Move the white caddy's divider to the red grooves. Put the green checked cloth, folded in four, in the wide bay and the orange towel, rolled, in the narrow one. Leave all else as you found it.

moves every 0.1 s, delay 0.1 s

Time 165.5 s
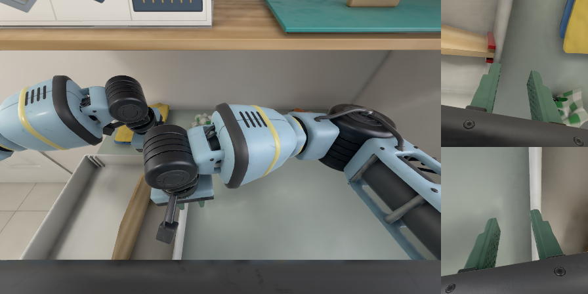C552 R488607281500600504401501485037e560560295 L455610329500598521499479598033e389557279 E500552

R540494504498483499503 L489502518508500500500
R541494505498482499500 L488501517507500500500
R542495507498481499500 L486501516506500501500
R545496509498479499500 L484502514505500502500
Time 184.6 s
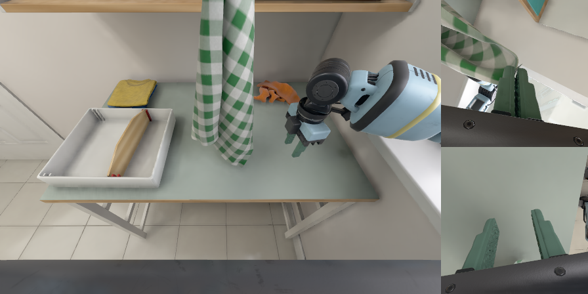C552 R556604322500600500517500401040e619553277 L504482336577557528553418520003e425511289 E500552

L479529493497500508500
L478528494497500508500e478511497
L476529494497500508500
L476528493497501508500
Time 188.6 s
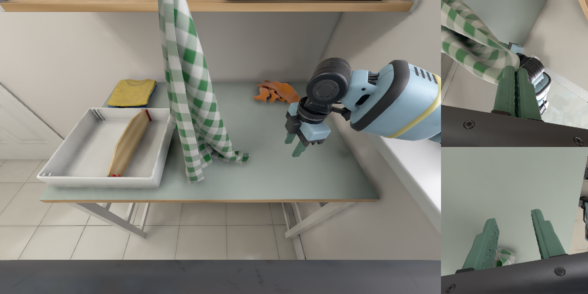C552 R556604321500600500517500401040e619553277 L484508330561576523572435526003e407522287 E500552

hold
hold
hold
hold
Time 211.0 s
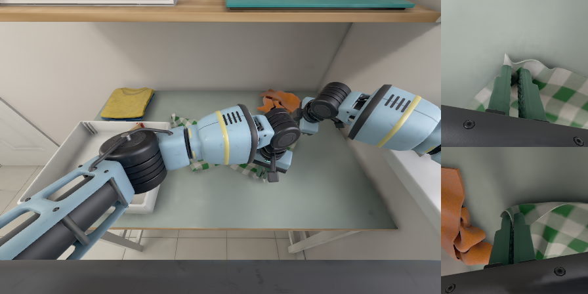C552 R573618361500588547480546413002e620560275 L537628313500600499408500539005e463570290 E500552

L497504501
hold
hold
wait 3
R493489494500500499500 L485490504502507502500
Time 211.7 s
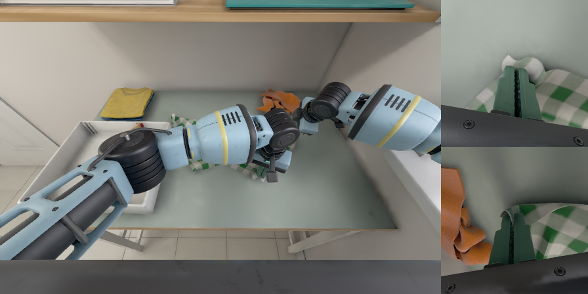C552 R573618361500588547480546413002e620560275 L536628313500600500408500539004e463570290 E500552

R486477487499498499500 L472477508504514504500
R483471484499498499500 L467469509506517504500
R483473484499498499500 L469469508506517504500
R484474484499497499500 L470469509506517504500
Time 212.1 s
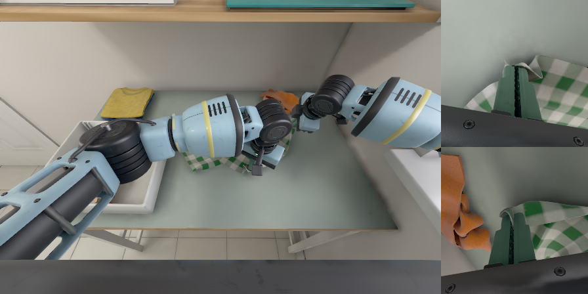C552 R569610356500589546482546413002e622557274 L527619315497600506416494554003e454565293 E500552

R484473485499497499500e500485503 L470469509505517505500e473478506
R484474485499498499500 L470469508505517505500e472476505
R483474484499498498500 L469469508505517504500e472476504
R483474484499497498500 L470470509505517504500
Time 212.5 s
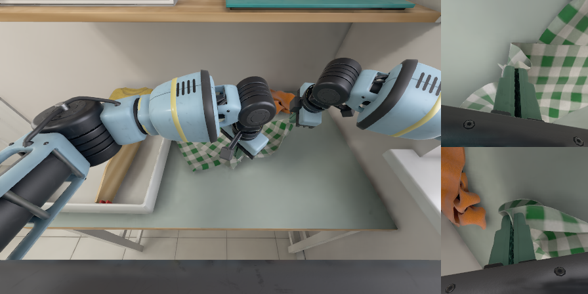C552 R562599349500589546487545412002e621551275 L513606319493598516433484573003e442556296 E500552

R484473484499497499500 L470470509506517504500
R484473484498498499500 L470469509506517504500
R484473484498498499500 L470469509505517504500
R483473485499497499500 L471469509505517504500
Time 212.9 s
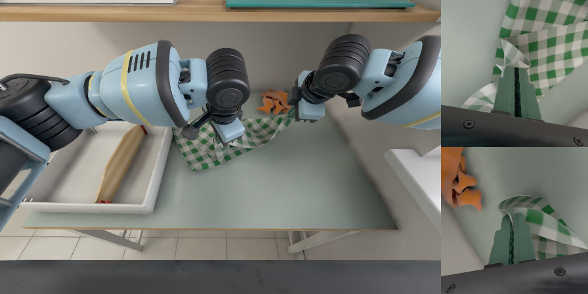C552 R555587341501590544491544411002e620546277 L500592323494596527456473586003e428547296 E500552

R484473485499497499500 L471469508506517504500
R484473484499498499500e491484506 L471468508506516504500
R485472485499498499500e491480505 L472467508505516504500
R487469486500498499500e492481504 L476465506505514503500
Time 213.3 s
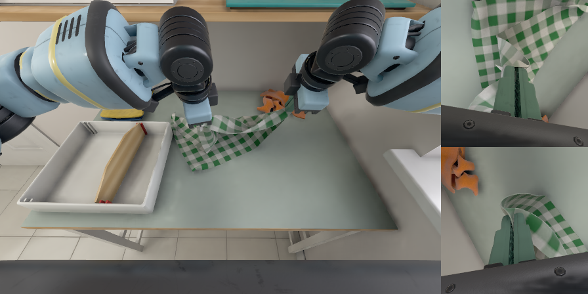C552 R548575334500590543495543410002e616540279 L487578327496593536480464591003e415539293 E500552

R490465488501498499500 L479462504506511503500
R495460490502499499500 L484458502506508503500
R499454492504499500500e498488500 L489453500506505502500e491474491
R502450494505499500500e498475496 L493450497506502501500e495469490
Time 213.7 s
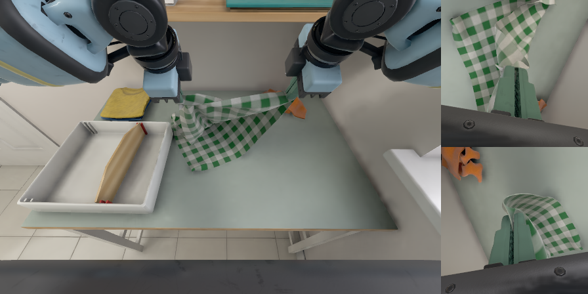C552 R544559329501589545498545411002e613532280 L478561329499590544499456590003e406531289 E500552

R504448495505500500500e498468493 L495447496506500500500e497464488
R504445495506500500500e498466490 L495446495505500500500e499464487
R504446495506500499500e498465487 L495447495505500500500e501470489
R505446496506500499500e497468488 L495447495506500500500e503475490
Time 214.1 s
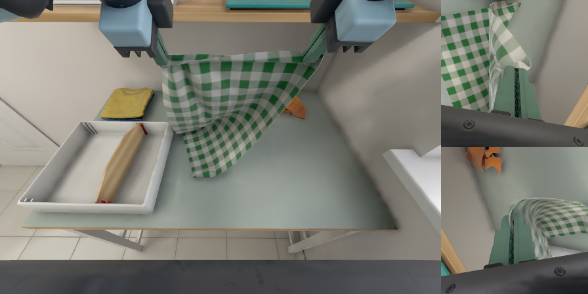C552 R544537327500586552499552414002e612520278 L475538327500585552501448585003e404516284 E500552

R506447496506501500500e495474490 L495446496506499500500e504475489
R507447496506501500500e494476491 L494447496506499500500e506475489
R507450496505501499500 L494450496506499501500e506477489
R505469498504501499500 L495469498
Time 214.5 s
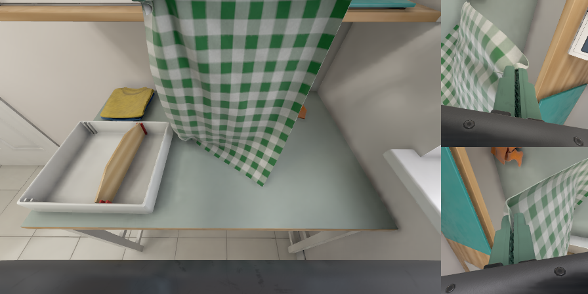C552 R546513324500581559499559419002e610507273 L474514325501580559500441580003e406505279 E500552

R504490500 L496490500
hold
hold
hold
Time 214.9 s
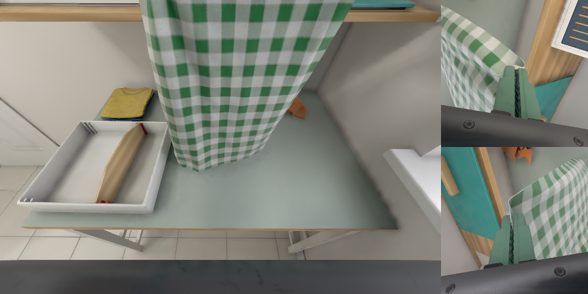C552 R546504323500579562499562421002e609503272 L473506324501579562501438579003e408501277 E500552

B498500500
B490500500
B478500500
B465499499
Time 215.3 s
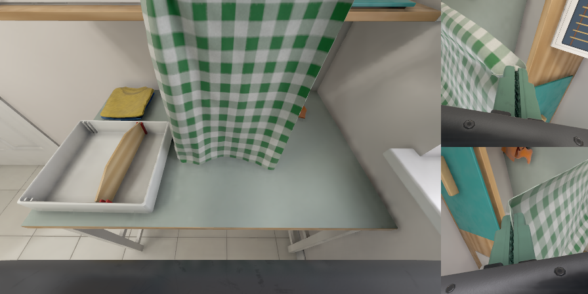C552 R546505323500579562499562421002e609503269 L473506324501579562501438579003e408501275 E500552

B454499499
B446499499
B440499499
B438499499
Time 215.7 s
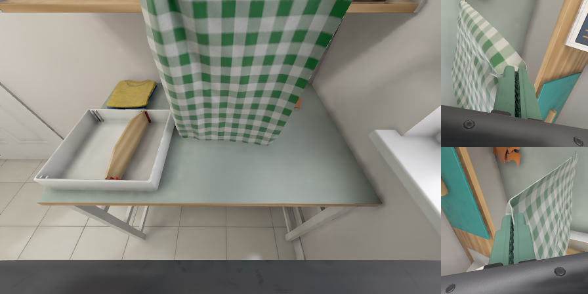C552 R546504323500579562499562421002e609503272 L473506324501579562501438579003e407501277 E500552

B439499499
B443499499
B449499499
B458500500
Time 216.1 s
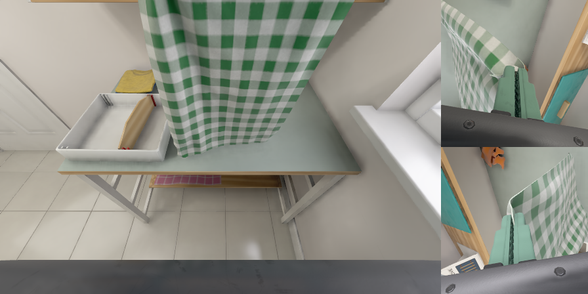C552 R546504323500578562499562422002e609504272 L473506324501578562501438578003e408501278 E500552

B468500500
B480500500
hold
hold
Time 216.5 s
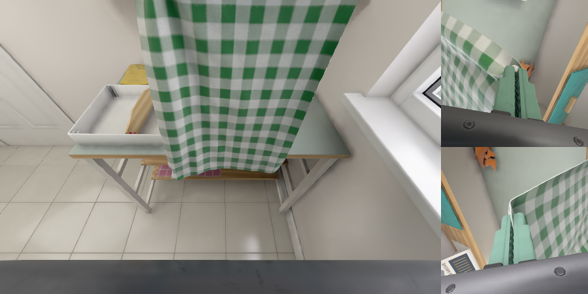C552 R546504323500578562499562422002e609504273 L473506324501578562501438578003e408501278 E500552

hold
hold
hold
hold
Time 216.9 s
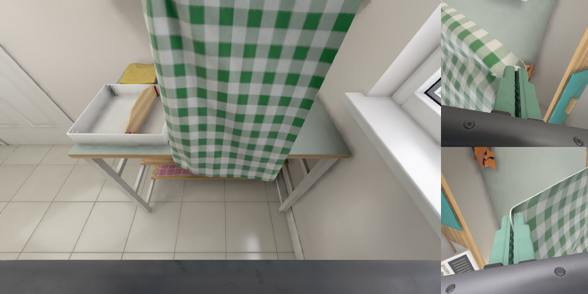C552 R546505323500579562499562421002e609503271 L473506324501579562501438579003e408501277 E500552

hold
hold
hold
hold
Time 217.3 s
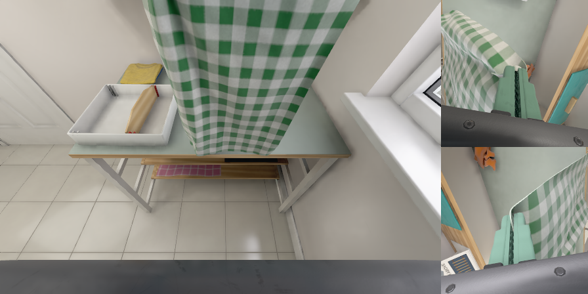C552 R546504323500579562499562421002e609503271 L473506324501578562501438578003e407501277 E500552

R500500500500500500500 L500500500500500500500
R500500500 L500500500
R501508501 L499508501
R501529502498501499500 L497528501498499501500
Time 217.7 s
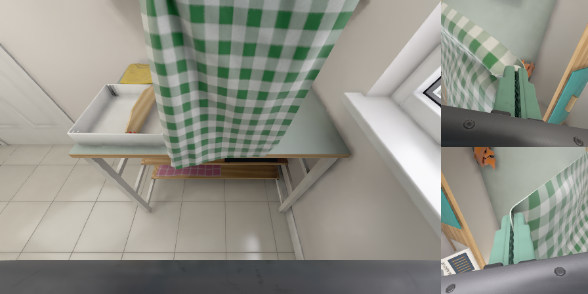C552 R546504323499578562499562422002e609504272 L473506324501578562501438578003e407502278 E500552

R501548502496501499500 L496547501496499501500
R501556503495501499500 L496556502495499500500
R501557503495500499500e512524504 L497556502495499500500e487525506
R501556502495500499500e511523503 L497555501495499500500
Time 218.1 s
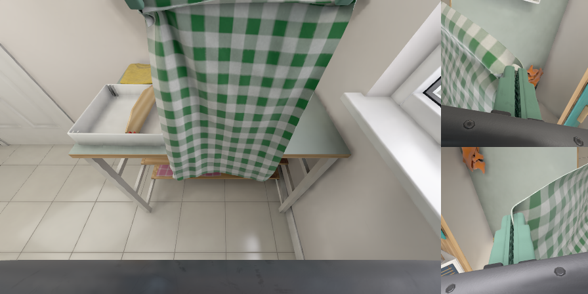C552 R546524324499582558500558418002e614514274 L473525324501582558501442582003e402512281 E500552

R501556501495501500500e509525504 L496555501495499501500
R501556504495501500500e507527505 L496555504495499501500
R501554509496501499500e504526506 L496553508495499500500
R502552515497501499500e501523506 L497551514496499500500
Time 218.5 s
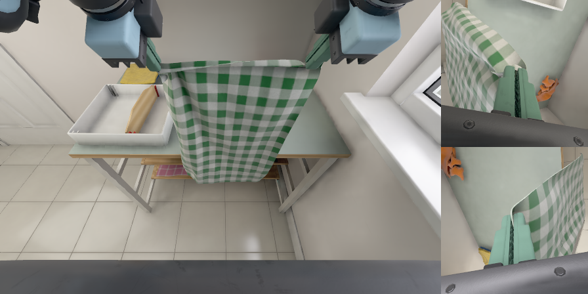C552 R545544324499585553500553415002e616522276 L472545325501585553501447585003e399520283 E500552

R502550521497500499500 L497549520497499501500
R503548526 L498547526
R503546530498501499500 L498545531498500501500
R503545533 L498544533
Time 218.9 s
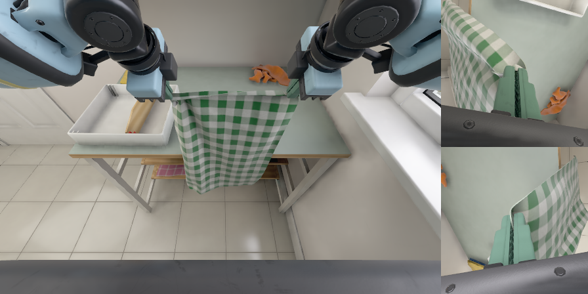C552 R545567335499587549500549413002e615535280 L472568335500587549500451587003e400534286 E500552

R503544535 L497544534500499500500
R504544535502501499500e491519508 L498543535502499500500e507520505
R504543536504501499500e489518508 L498543536504499501500
R504541537506500499500 L498541537505499501500
